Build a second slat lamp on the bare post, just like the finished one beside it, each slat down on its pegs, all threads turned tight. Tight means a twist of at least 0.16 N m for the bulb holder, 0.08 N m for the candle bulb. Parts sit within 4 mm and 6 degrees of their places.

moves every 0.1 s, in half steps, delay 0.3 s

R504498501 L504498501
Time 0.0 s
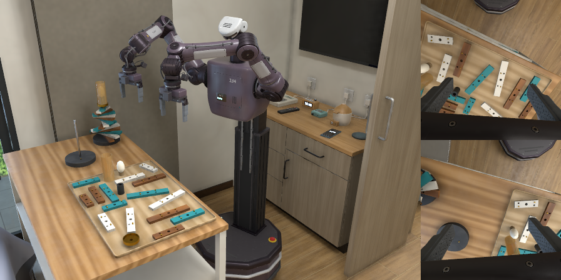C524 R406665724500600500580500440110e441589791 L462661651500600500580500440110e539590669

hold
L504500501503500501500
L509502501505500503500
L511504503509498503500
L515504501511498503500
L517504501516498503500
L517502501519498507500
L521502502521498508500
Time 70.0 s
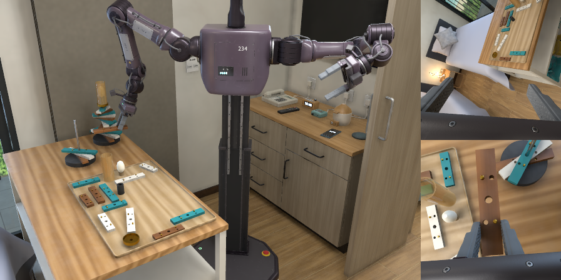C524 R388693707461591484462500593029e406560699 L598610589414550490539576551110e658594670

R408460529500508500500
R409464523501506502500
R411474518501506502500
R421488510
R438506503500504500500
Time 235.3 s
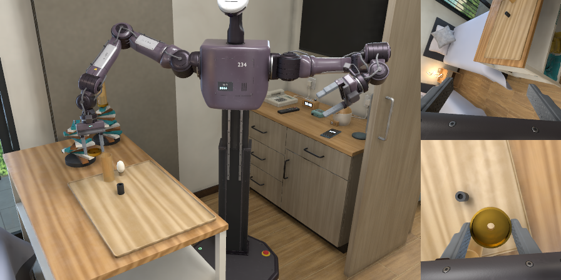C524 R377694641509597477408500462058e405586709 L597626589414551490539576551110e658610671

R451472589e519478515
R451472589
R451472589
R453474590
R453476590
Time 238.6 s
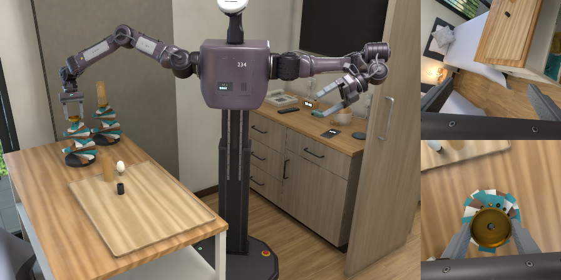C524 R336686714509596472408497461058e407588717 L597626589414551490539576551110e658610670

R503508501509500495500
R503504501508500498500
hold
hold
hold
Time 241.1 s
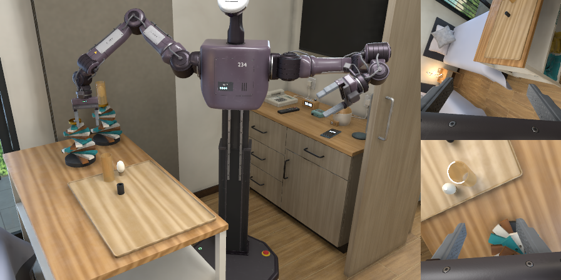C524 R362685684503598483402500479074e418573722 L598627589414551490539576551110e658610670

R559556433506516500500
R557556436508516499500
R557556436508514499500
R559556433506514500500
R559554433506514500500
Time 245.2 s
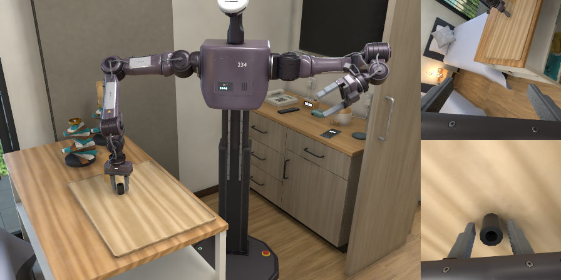C524 R403737634500600500401500513046e396617688 L598627589414551490539576551110e658610671

R500498500498500501491
hold
hold
R501492502
R501476502500500500491
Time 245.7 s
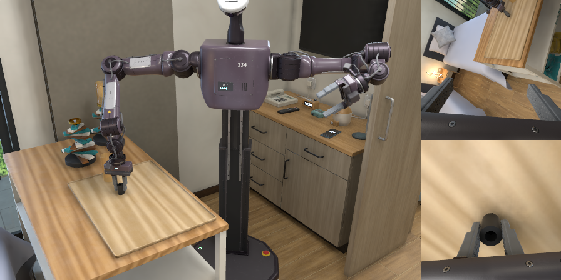C524 R403737634500600499401500513029e396617688 L598627589414551490539576551110e658610671

R495460504500498500500
R485448511
R470442518500494500500
R451440530500492500500
R435440539500490500500e509456543
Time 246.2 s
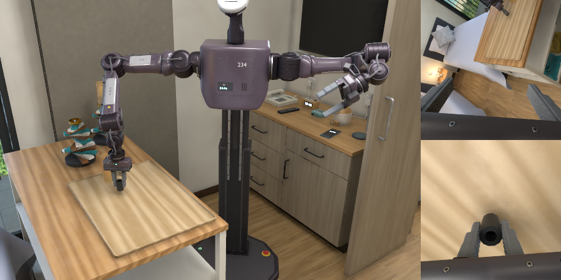C524 R402731634500600499401500512029e396614690 L598627589414551490539576551110e658610671

R427442546500488500500
R425448549502488499500
R426450551502488499500
R429450554500488500500
R431452560500486500500
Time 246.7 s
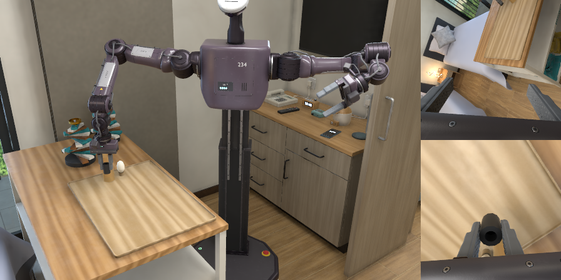C524 R386715644500600500400500503029e398601701 L598626589414551490539576551110e658610671

R434452563500486500500
R436450564500486500500
R438450568501486502500
R442452569501486502500
R445452572500486500500e515478514
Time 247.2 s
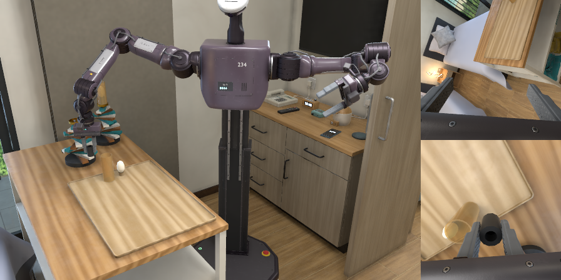C524 R366701659500600500400500490029e403591709 L597626589414551490539576551110e658610671

R448452575500486500500
R451452576500486500500
R452454580500486500500
R457456583500488500500
R460458586501488502500
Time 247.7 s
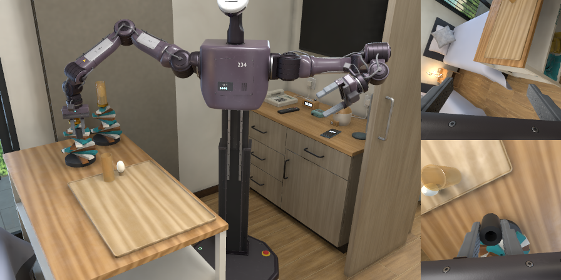C524 R350688679500600500403500477029e408583713 L597626589414551490539576551110e658610670

R465464587501488502500
R471474587500490500500
R478488576500492500500
R488506561500494500500
R494520542
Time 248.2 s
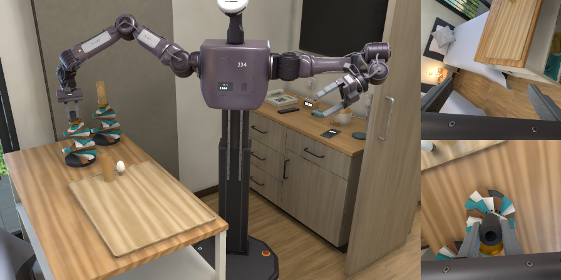C524 R338676704500600500407500464029e410577712 L597626589414551490539576551110e658610670

R498524521
R502518508
R503506503
R503500503
hold
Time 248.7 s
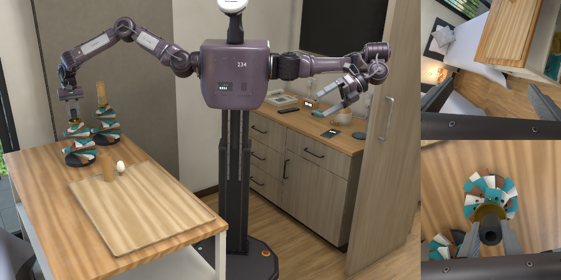C524 R336680714500600499408500462029e409580713 L597626589414551490539576551110e658610670

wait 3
R503498503
hold
hold
R503498501
hold
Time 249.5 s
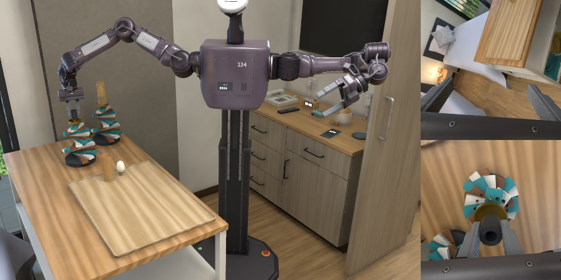C524 R336681714500600500408500462029e409580713 L597626589414551490539576551110e658610670

hold
R501502502
R501508502
R501510502
R501508504
R503504503
hold
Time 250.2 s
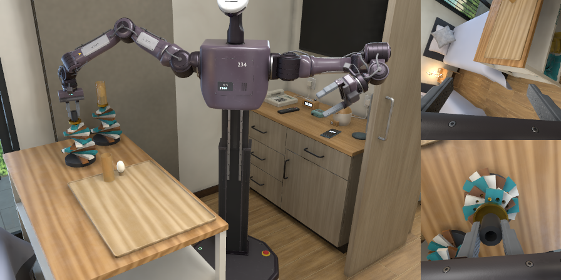C524 R336682714500600500408500462029e409581713 L597626589414551490539576551110e658610670

hold
hold
R503500503500508500500
R503500503500546500500
R503500503500586500500
R503500503500602500500
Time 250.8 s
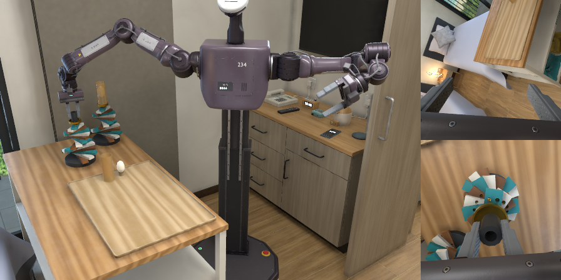C524 R336683714500600500407500464029e408581713 L597627589414551490539576551110e658610670

R503500503500606500500
R503500503500606500500
R503500503500606500500
R503500503500608500500e500532521
R503500503500608500500
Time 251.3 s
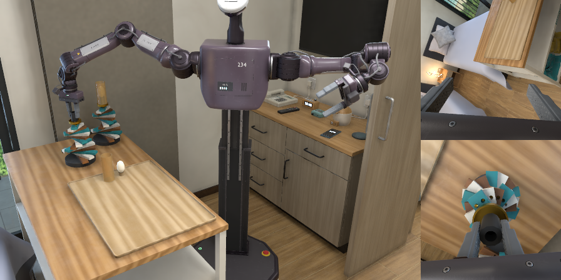C524 R336683714500600500410500544029e408585717 L597626589414551490539576551110e658610670

R503500503500606500500
R505500503500606500500e501516508
R503500503500606500500e501506504
R503500501500606500500e500502500
R503500501500606500500e500502500
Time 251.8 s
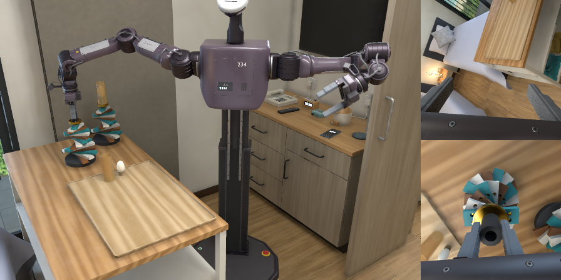C524 R336683714500600500492500600029e408593721 L597626589414551490539576551110e658610670

R503500501498606501500e500500500
R503500501498606501500e499496498
R503500501500606500500e499496496
R503500501500606500500e500500500
R503500501498606501500e501502502
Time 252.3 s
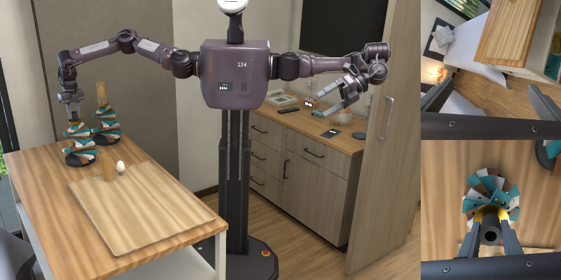C524 R336683714500600500581500559029e408594722 L597627589414551490539576551110e658610670

R503500501498606501500e500500500
R503500501500606500500e499500498
R503500501500606500500e502496499
R503500501498606501500e500500500
R503500503498608501500e499506503
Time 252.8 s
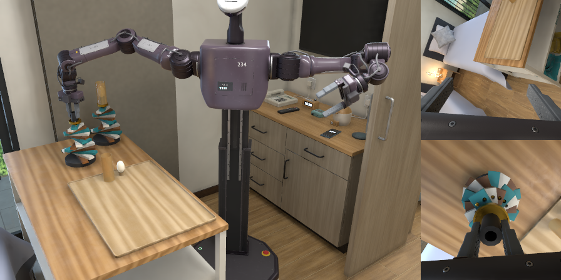C524 R336683714500600501592500461029e408594721 L597627589414551490539576551110e658610670

R503500501500606500500e501502502
R503500501500606500500e500500500
R503500503498606501500e501500502
R503500503498606501500e501502504
R503500503500606500500
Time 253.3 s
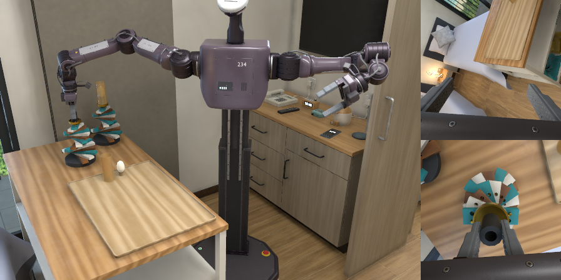C524 R336683714500600500515500401029e407594721 L597626589414551490539576551110e658610670

R503500503500606500500
R503500503498600501500
R503500503500562500500
R503500503500520500500
hold
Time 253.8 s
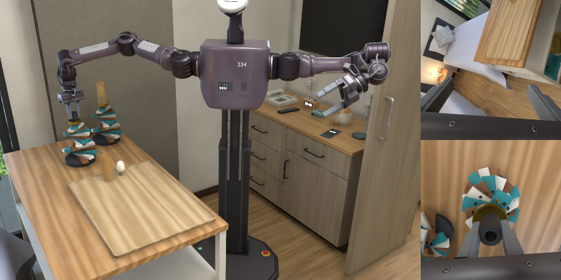C524 R336683714500600500423500436029e407597722 L597626589414551490539576551110e658610670

hold
R503500503500500500510
hold
hold
hold
hold
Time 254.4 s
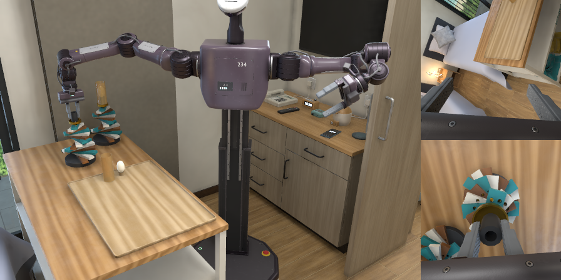C524 R336683714500600500413500451029e407598723 L597626589414551490539576551110e658610670

R501498502
R501498502498490501500
R501498502498454501500
R501498502501416502500
R503498501501398502500
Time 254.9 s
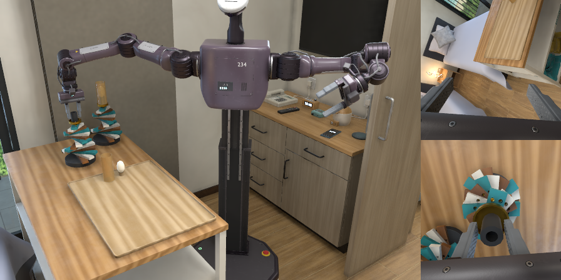C524 R336684714500600500413500451039e407599723 L597626589414551490539576551110e658610670

R503498501500394500500
R503498501500394500500
R502500499500394500500
R503498501500396500500
R503498501501396502500
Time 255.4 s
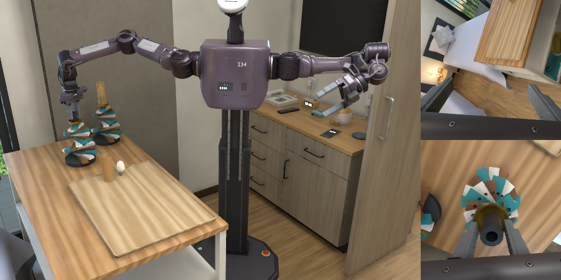C524 R336684714500600500470500405039e408594721 L597626589414551490539576551110e658610670

R501498502501394502500
R503498503500396500500
R503498503500396500500e502470479
R503498501500394500500
R503498501501394502500
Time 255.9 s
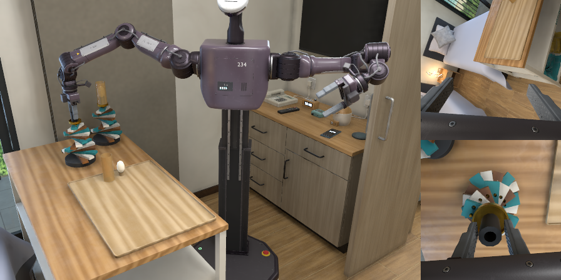C524 R336684714500600500565500424039e408587717 L597626589414551490539576551110e658610670

R503500501499396503500
R501498504498396501500
R501498504500396500500
R503498503500396500500
R503498501500396500500
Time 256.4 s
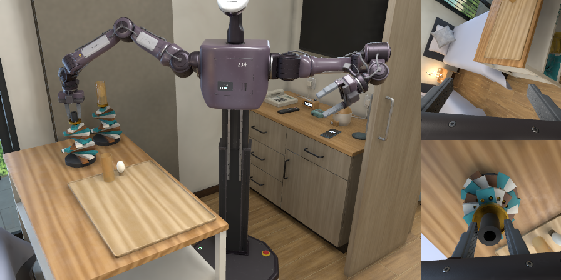C524 R336684714500600500599500516039e408579711 L597627589414551490539576551110e658610670

R501498502499396503500
R501500504499396503500
R502498506500396500500
R503498503500394500500
R501500502500396500500
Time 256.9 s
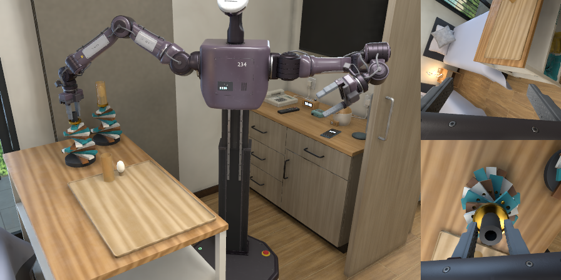C524 R336684714500600500530500596039e408575703 L597627589414551490539576552110e658610670

R501500502500396500500
R501498502498396501500
R501498502498396501500
R501498504499394503500
R503498501498396501500
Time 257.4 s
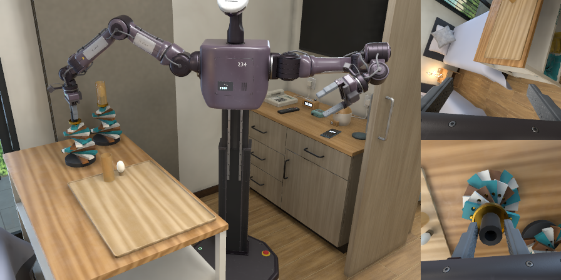C524 R336684714500600500442500582039e406575697 L597626589414551490539576551110e658610670

R503498501500396500500
R501500502500396500500
R501500502500396500500
R501498502498394501500
R501498502498394501500
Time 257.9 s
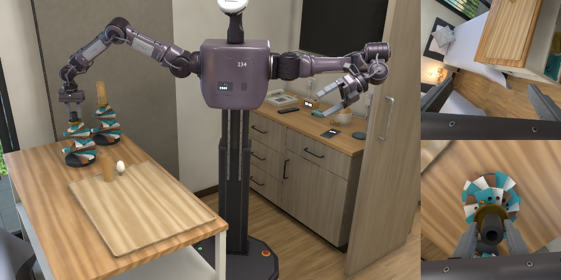C524 R336683714500600500400500494039e404577690 L597626589414551490539576551110e658610670

R503500501500404500500
R503498501500442500500
R503498501500480500500
hold
hold
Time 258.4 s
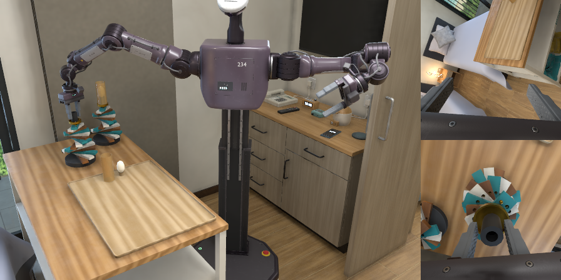C524 R336684714501600500450500413039e401583684 L597626589414551490539576551110e658610670

R501498502498502501496
hold
hold
hold
R503498501
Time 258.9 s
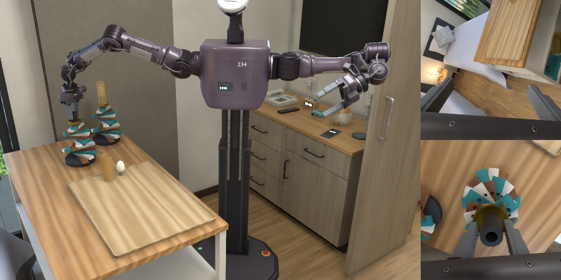C524 R336683714501600500458500409039e401584684 L597626589414551490539576551110e658610670

R503498501500500500496
hold
R503498503500500500496
hold
hold
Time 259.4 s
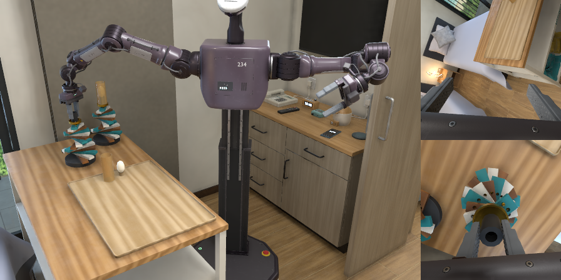C524 R336683714501600499458500409031e401584684 L597626589414551490539576551110e658610670

R503498503500508500500
R503498503500544500496
R503498503500584500500
R503498503500602500500
R503498503500604500500
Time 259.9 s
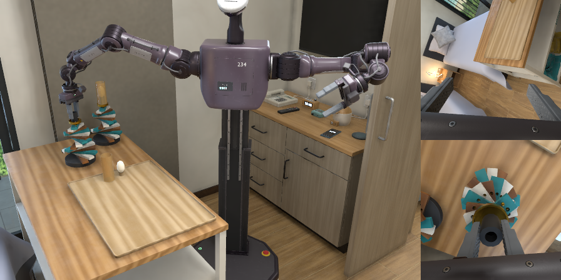C524 R336683714501600499452500412029e401584684 L597626589414551490539576551110e658610671

R504498505500604500500
R504498505500604500500
R504498505499604498500
R504498505499604498500
R506498505499604498500
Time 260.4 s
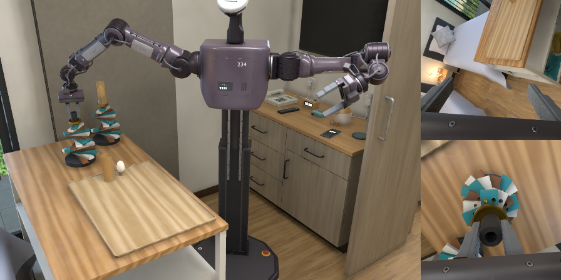C524 R336683714499600499400499490029e404578689 L597626589414551490539576551110e658610671

R506498505499604498500
R506498505499604498500
R506498505499604498500
R505498503499604498500
R505498503499604498500
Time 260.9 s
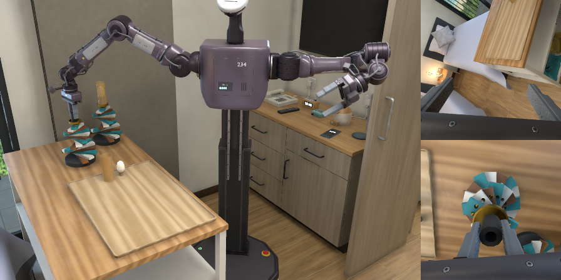C524 R336684714499600499438500579029e406575696 L597626589414551490539576551110e658610671

R505498503499604498500
R505498503499604498500
R505498503500604500500
R505498503500604500500
R505498503499604498500
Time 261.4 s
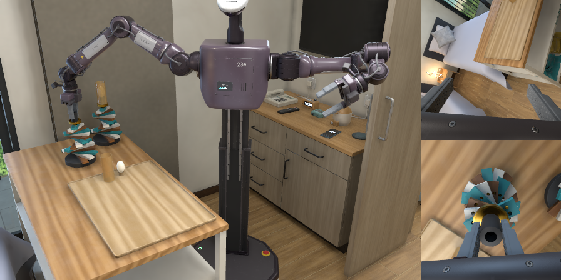C524 R336684714499600500533500594029e408575703 L597626589414551490539576551110e658610671

R504498501499604498500
R504498501500604500500
R504498501500604500500
R503498501498604501500
R503498501498604501500
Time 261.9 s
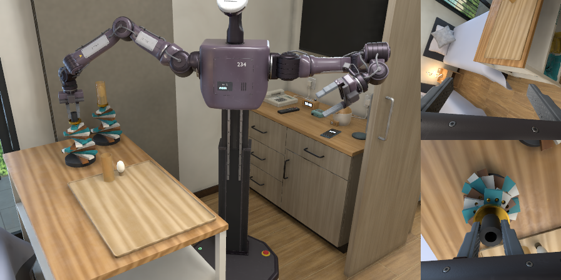C524 R336684714500600501597500522029e408578710 L597626589414551490539576551110e658610670

R503498501500604500500
R503498501499604498500
R503498501498604501500
R501498502498604501500
R501498502498604501500
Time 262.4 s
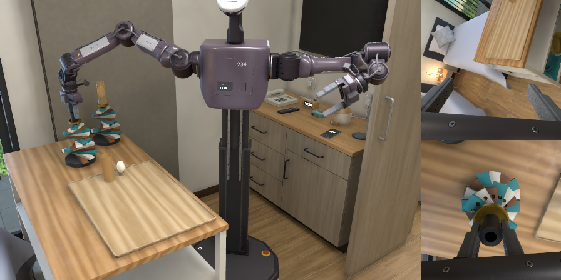C524 R336684714500600500564500423029e408586717 L597626589414551490539576552110e658610670

R501498502500604500500
R501498502498604501500
R501498502498604501500
R501498504498604501500
R501498504498598501500
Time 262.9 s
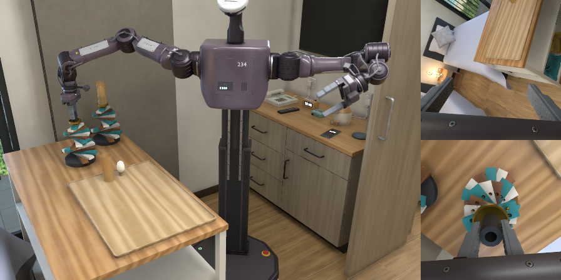C524 R336684714500600500478500402029e407593720 L597626589414551490539576551110e658610670

R501498504500560500500
hold
hold
hold
R501498504500500500510
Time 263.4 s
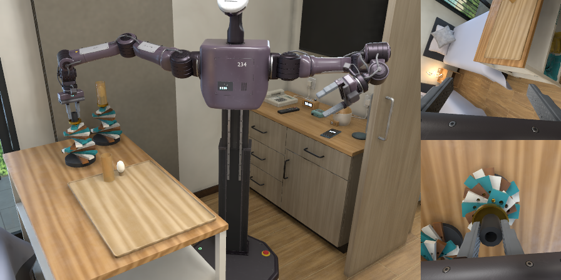C524 R336684714500600500417500445029e407599723 L597626589414551490539576551110e658610670

hold
hold
hold
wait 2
R502498499500476500500
R502498499500432500500
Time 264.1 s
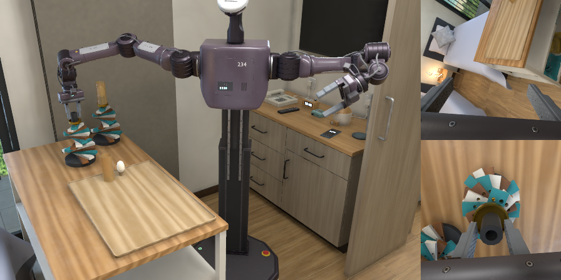C524 R336684714500600500417500445039e407599723 L597626589414551490539576551110e658610670

R503498501500404500500
R503498501498396501500
R503498501498394501500
R503500501501394502500
R503500501501396502500e501468485
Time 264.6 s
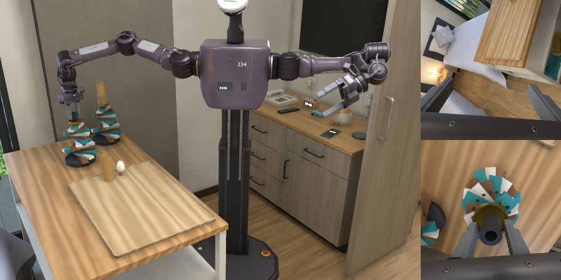C524 R336684714501600500457500410039e407596721 L597626589414551490539576551110e658610670

R503498501500396500500
R503498501500394500500
R503498501500394500500
R503498503500396500500
R503498503501396502500
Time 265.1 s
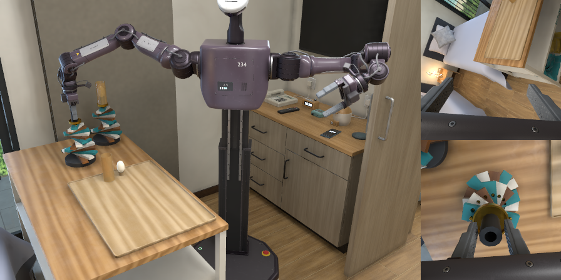C524 R336684714500600500554500416039e408588718 L597626589414551490539576551110e658610670

R503498501499396503500
R503498501498396501500
R501498504500394500500
R501500504500396500500
R503500503501396502500
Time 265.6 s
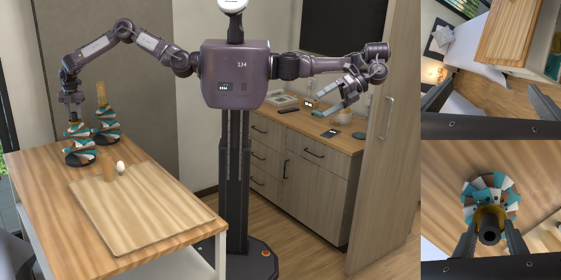C524 R336684714500600500600500502039e408581713 L597626589414551490539576551110e658610670

R503498501499396503500
R501498504498396501500
R501498504500394500500
R503500501501396502500
R503500501501396502500
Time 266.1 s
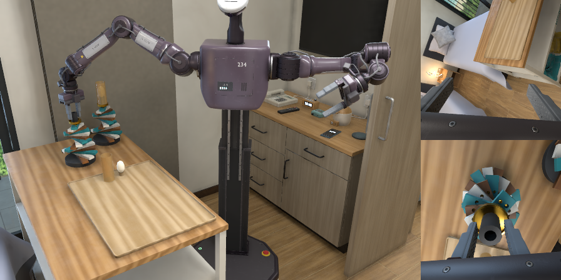C524 R336684714500600500551500586039e408576706 L597627589414551490539576551110e658610670

R501498504500396500500
R501498504500396500500
R501498502498396501500
R501498502498396501500
R501498504500396500500
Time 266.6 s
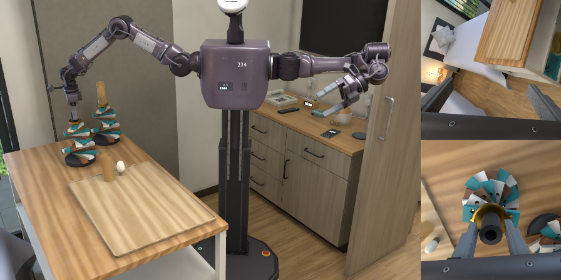C524 R336684714500600500454500589039e407575699 L597627589414551490539576551110e658610670

R501500502500394500500
R501500502498396501500
R501498502498396501500
R503498501500394500500
R503498501501396502500
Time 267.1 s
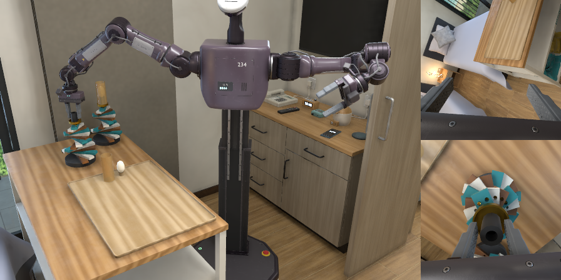C524 R336684714500600500400500508039e405577691 L597626589414551490539576551110e658610670

R501498502500396500500
R503500501500396500500
R501500502498420501500
R503500501498462501500
R503498503500492500500
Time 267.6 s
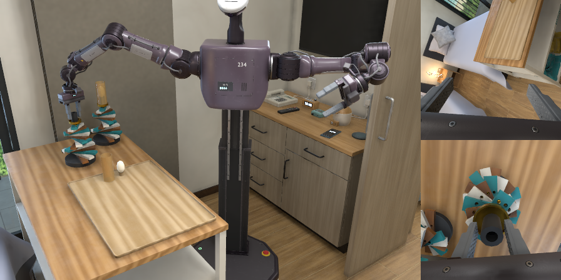C524 R336684714500600500441500419039e402582685 L597626589414551490539576551110e658610670

hold
hold
R500498500500500500496
hold
hold
